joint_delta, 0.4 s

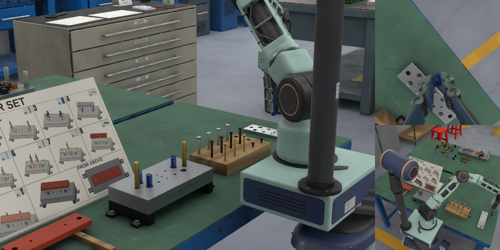R joints 23 52 -48 79 40 66 -51, 396 -458 899, 0 0 -100, -42 -91 0, 15. Torso joints 320. Base. Camera -624 1220 1484, 60 -73 -32, -77 -63 -1

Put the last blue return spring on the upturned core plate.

R354384454693466442524485 B500500500
